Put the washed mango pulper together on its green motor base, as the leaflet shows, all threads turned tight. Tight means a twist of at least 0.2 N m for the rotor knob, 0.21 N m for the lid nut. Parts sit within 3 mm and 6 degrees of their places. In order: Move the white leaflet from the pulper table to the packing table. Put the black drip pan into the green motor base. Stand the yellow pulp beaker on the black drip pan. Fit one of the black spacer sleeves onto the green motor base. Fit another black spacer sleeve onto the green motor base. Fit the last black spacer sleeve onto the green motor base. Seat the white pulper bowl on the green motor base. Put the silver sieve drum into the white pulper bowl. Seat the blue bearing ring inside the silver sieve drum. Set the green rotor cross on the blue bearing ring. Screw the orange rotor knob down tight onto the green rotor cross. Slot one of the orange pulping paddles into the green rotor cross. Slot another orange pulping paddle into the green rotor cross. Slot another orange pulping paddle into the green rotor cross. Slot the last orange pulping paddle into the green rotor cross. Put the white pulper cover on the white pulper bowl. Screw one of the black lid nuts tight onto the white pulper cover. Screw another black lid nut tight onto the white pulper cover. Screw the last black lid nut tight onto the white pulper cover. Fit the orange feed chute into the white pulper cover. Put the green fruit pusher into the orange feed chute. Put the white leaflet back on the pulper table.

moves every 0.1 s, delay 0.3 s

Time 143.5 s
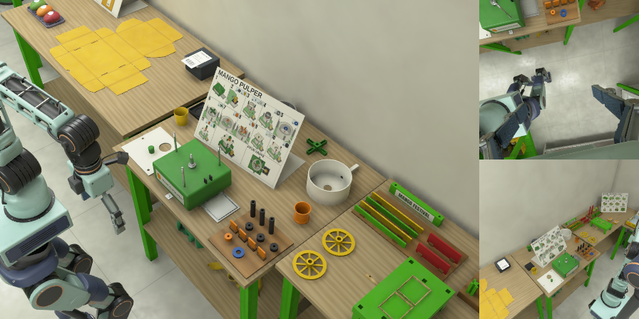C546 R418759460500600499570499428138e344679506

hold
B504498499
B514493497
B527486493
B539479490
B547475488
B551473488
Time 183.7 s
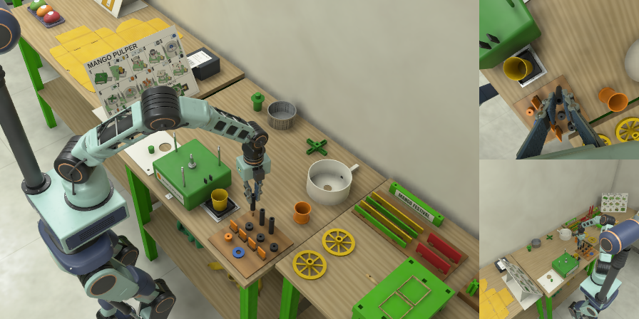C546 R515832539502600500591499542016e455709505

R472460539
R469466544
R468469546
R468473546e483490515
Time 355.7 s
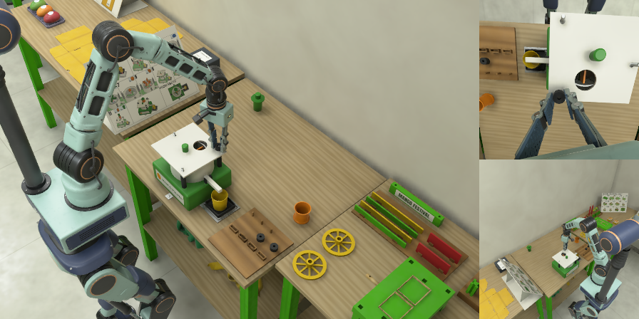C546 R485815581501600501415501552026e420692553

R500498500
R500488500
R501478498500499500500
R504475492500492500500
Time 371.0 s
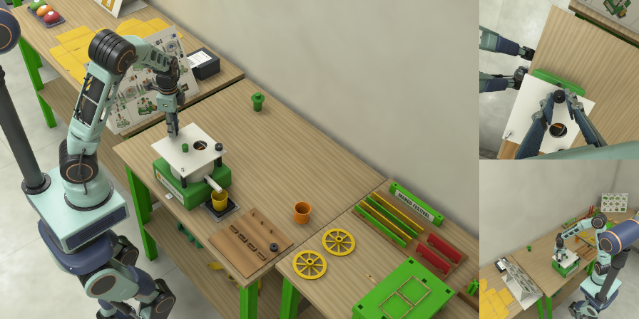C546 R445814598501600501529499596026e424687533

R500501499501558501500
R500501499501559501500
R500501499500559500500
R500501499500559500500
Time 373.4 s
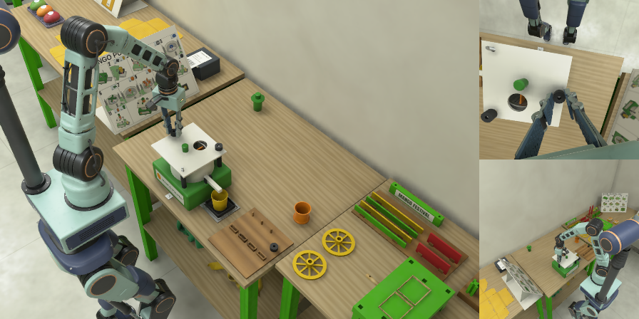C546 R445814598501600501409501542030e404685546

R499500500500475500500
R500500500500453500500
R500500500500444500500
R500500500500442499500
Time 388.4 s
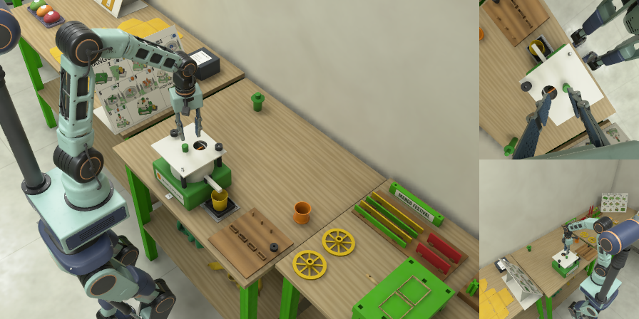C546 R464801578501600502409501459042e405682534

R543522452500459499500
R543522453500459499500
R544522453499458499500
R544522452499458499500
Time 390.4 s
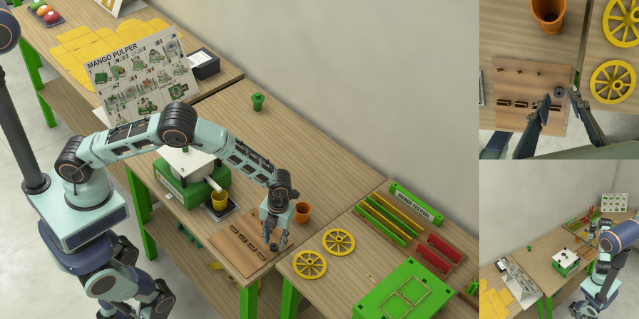C546 R533848504500600500588500453042e465723504

R500515500
R500514500
R500508500
R500502500
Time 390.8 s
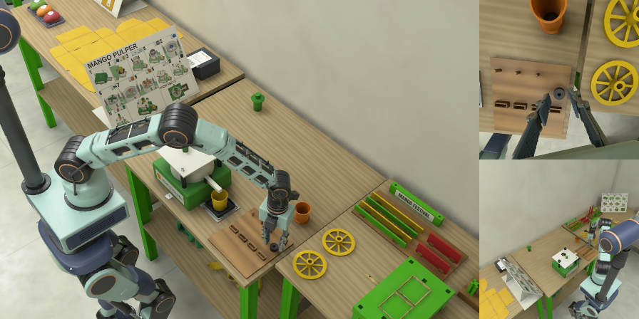C546 R533850504500600500588500453042e465724504

hold
R500500500500500500460
R500500500500500500460
R500500500500500500460
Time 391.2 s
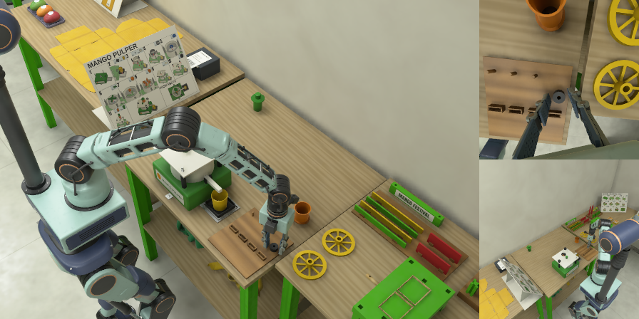C546 R533854504500600500588500453042e467726504

hold
hold
hold
hold
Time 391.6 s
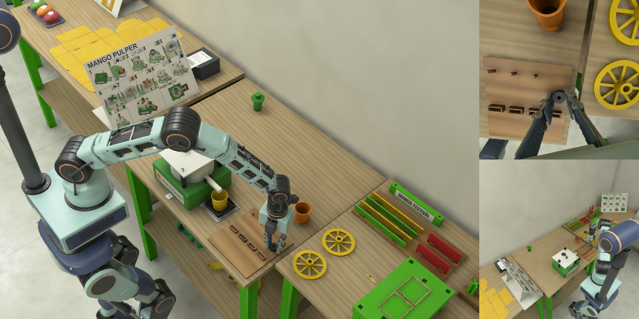C546 R533854504500600500588500453027e467726504

hold
R500489500
R498478501500498500500
R490466507500491500500
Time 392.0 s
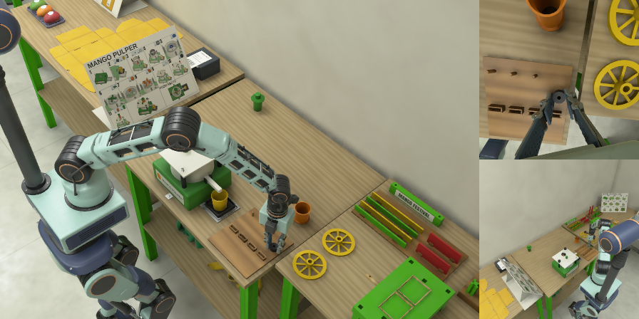C546 R533854504500600500588500453026e467726504

R479461514500483500500
R468463522500474500500
R460469527500467501500
R456474530500463501500
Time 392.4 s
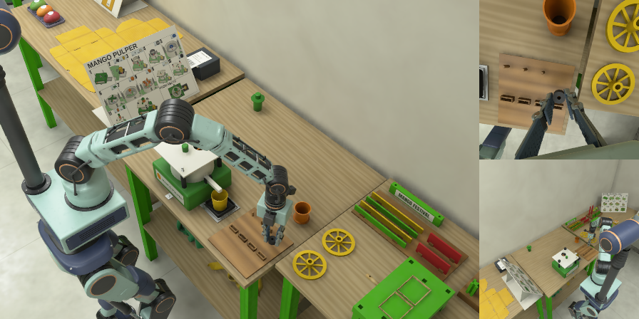C546 R530843506501600500592499462026e463720504

R454475532500461502500
R454477532500461502500
R454477531500461501500
R454477531501462501500
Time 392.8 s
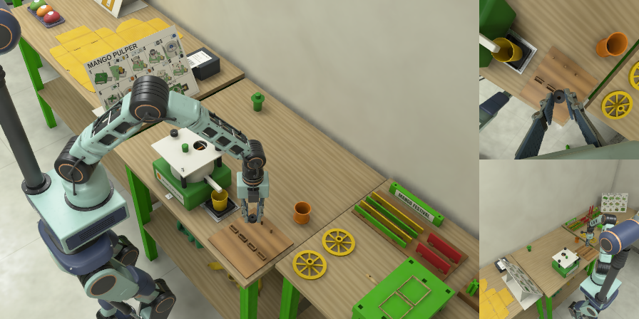C546 R512830518502600500599498511026e449703506

R453477532501461501500
R453477532500461502500
R454477532500461502500
R454477532500461501500
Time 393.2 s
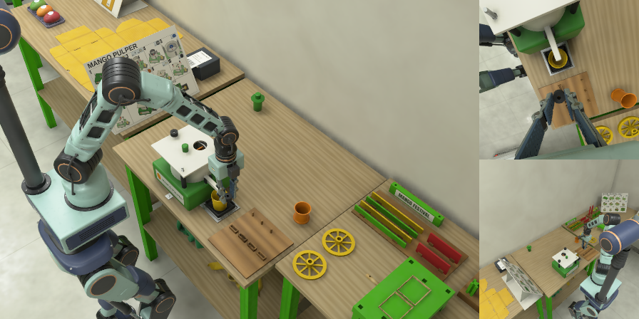C546 R492820531502600500577499564026e433691508

R455478531501462501500
R459481529501466501500
R465486525501470502500
R472492520500476502500
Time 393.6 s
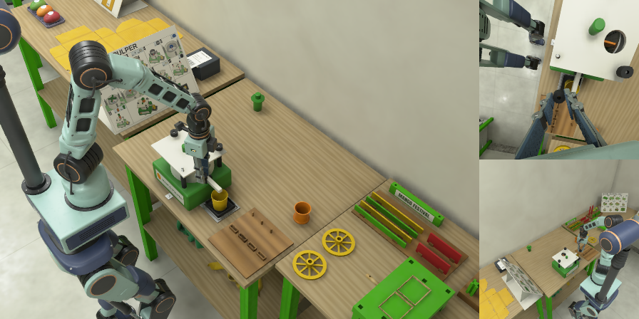C546 R472810544502600499529500596026e415683513

R480499515501483501500
R489507508501491501500
R497511503
R500508502
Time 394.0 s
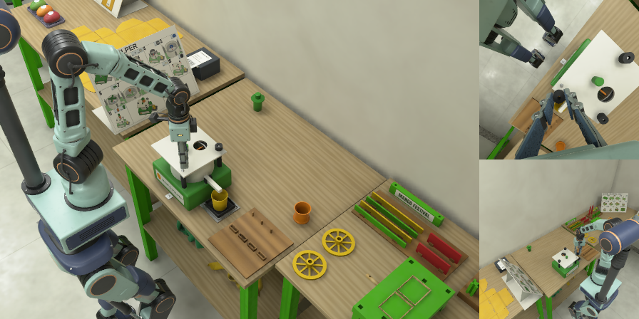C546 R457805554501600499488501599026e399679520

hold
hold
hold
R501504499500499499500
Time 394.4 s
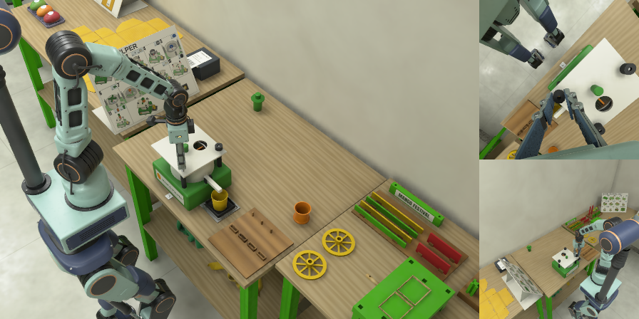C546 R456808555500600500483500599026e401680519

R501508499
R500509500
R500508500
R500508500
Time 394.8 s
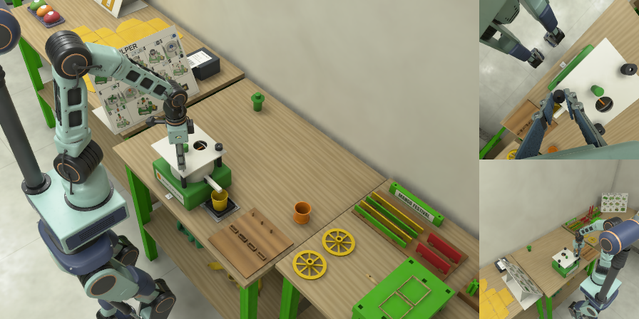C546 R456809555501600500482500598026e401680519

R500507500
R500504500
hold
hold
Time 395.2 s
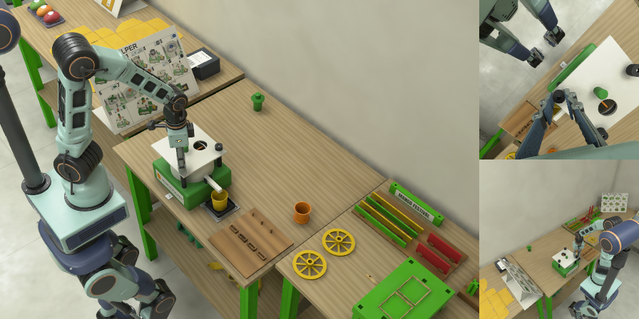C546 R456813555501600500482500598026e406680518

R500501500500525500500
R500501500500549500500
R500501500501559500500
R500501500501560500500
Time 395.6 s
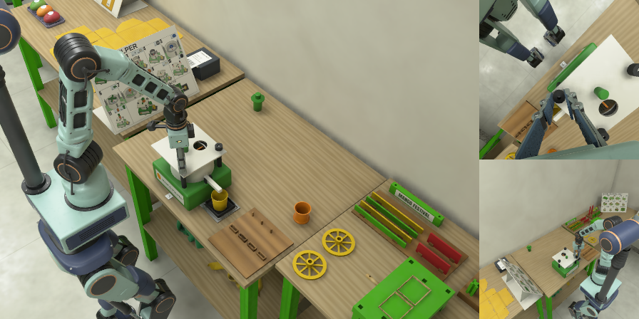C546 R456813555501600500487500599026e407681518

R500501500501559500500
R500502500501559499500
R500502500501560499500
R500502500501560499500
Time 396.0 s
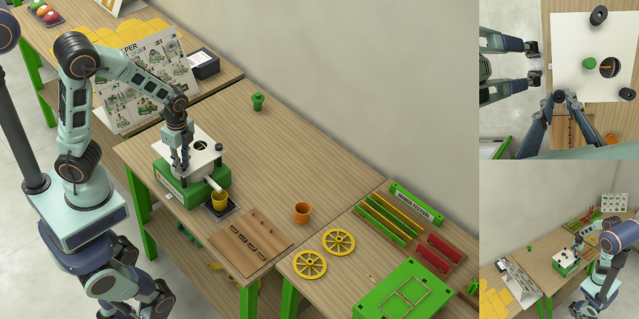C546 R456814555501600500567499575026e406680519

R500502500501559500500
R500502500501559499500
R500502500501559499500
R500502500501560500500
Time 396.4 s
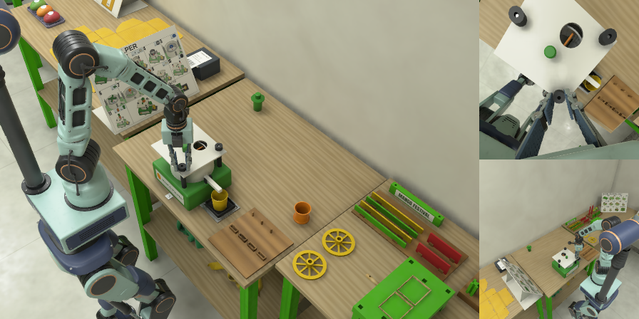C546 R456814555501600500600499496026e405680521

R500502500500560500500
R500501500500560500500
R500501500501560500500
R500502500501560500500
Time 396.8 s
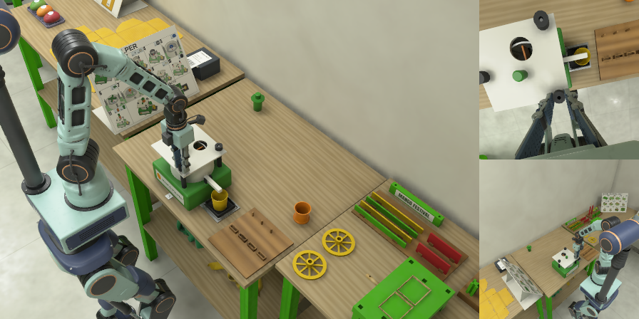C546 R456814555501600500561499420026e404680522

R500502500501560500500
R500502500501559499500e501500498
R500502499501560499500
R500502499501559500500
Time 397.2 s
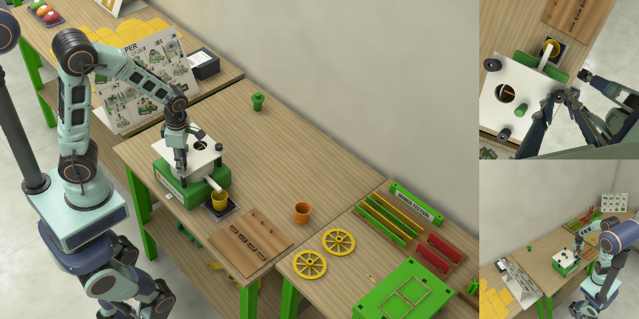C546 R456814555501600500476500403026e404680523

R500502499501558500500
R500502499501559499500
R500502499501560499500
R500502499501560499500
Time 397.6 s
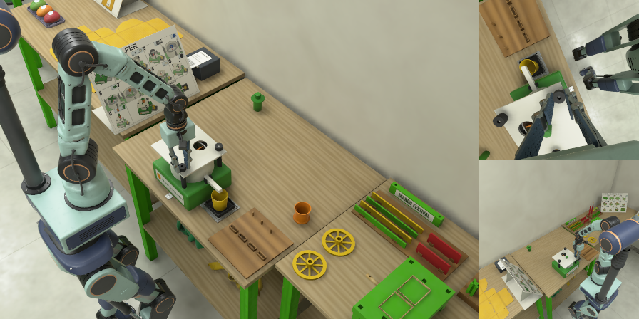C546 R456814555501600500410501456026e404680522

R500502499500559499500
R500502499500555500500
R500502499500536500500
R500502499500514500510
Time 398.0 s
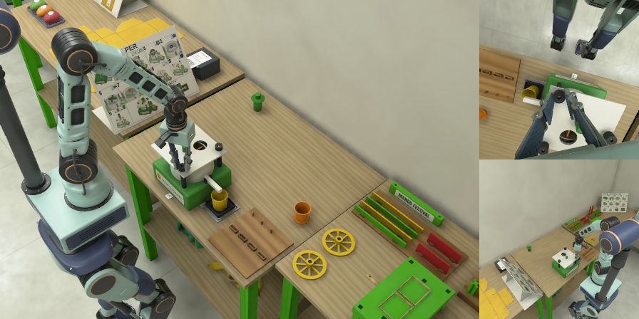C546 R456814555501600500409501542026e404680523

R500502499500504500509
hold
hold
R500499500500496500500
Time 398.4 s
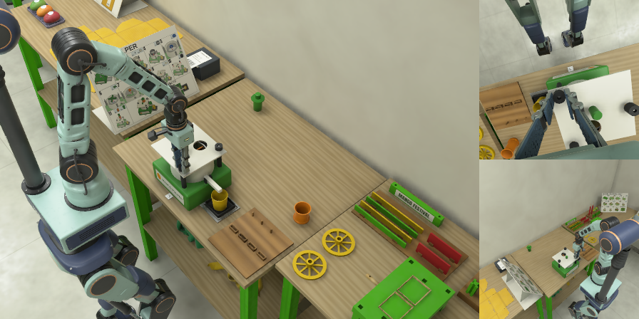C546 R456814555501600500435501576030e404680524

R500499500500475500500
R500500500500453500500
R500500500500444500500
R500500500499442500500
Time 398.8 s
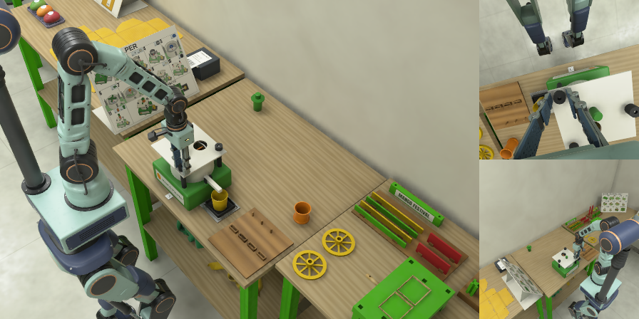C546 R456814555501600500431501572035e404680524

R500500500499441500500
R500500501500441500500
R500500500500441500500
R500500500500441500500
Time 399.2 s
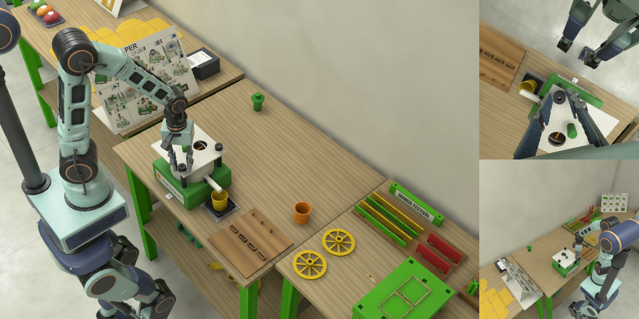C546 R456814555501600500400501497035e404680523

R500500500500441500500
R500500500500441500500
R500500500499442500500
R500500500499441500500
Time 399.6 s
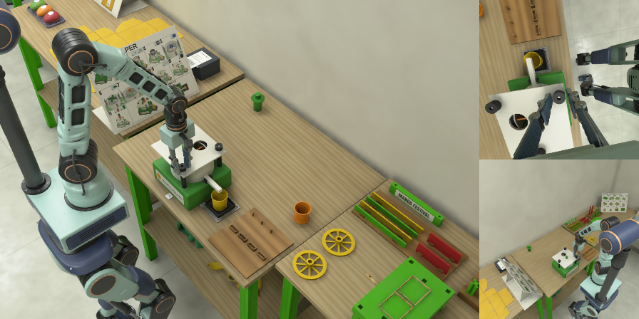C546 R456814555501600500439501420035e404680523

R500500500499441500500
R500500500500441500500
R500500500500441500500
R500500500499442500500
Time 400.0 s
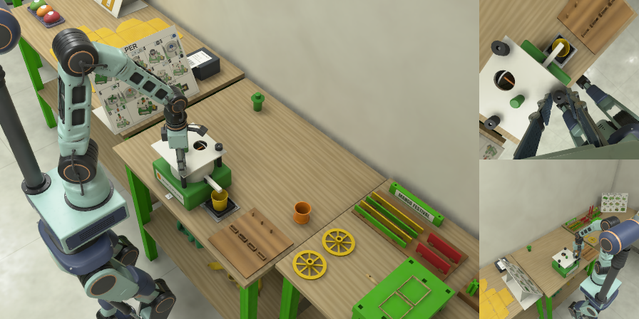C546 R456814555501600500523500403035e404680522

R500500500499442500500
R500499500499441500500e502500495
R500499500500441500500
R500500499500441500500
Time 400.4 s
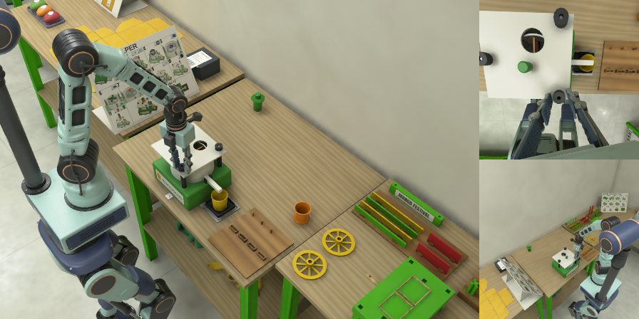C546 R456814555502600500590499456035e405680522

R499500500499441500500
R500500500499442500500
R500500500500441500500
R500500500500441500500
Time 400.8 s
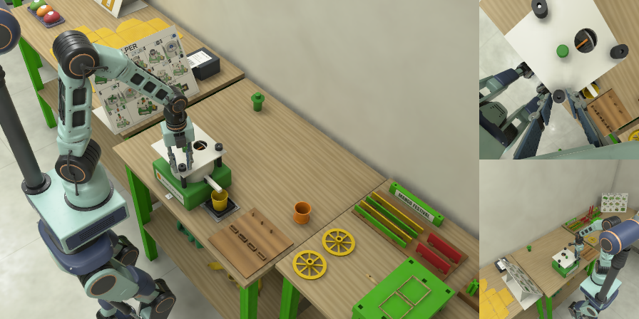C546 R456814555502600500591498541035e405680520

R500500500500441500500
R500500500499446500500
R500500500499465500500
R500500500500485500465
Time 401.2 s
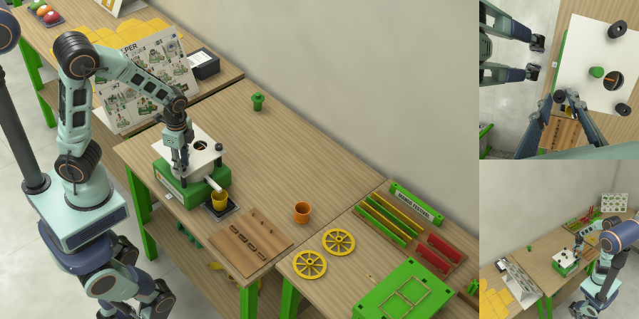C546 R456814555502600500526499597035e406680519

R500500500
hold
hold
hold
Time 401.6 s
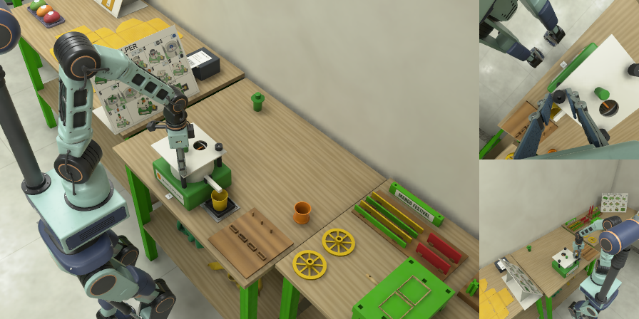C546 R456814555501600500482500598033e406680519

hold
hold
hold
R500500500500525500500
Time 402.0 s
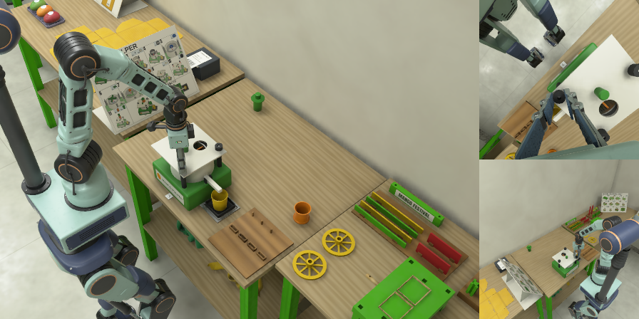C546 R456814555501600500483500598026e406680519

R500500500500549500500
R500500500500557500500
R500500500501558500500
R500500500501559500500
R500500500501560500500
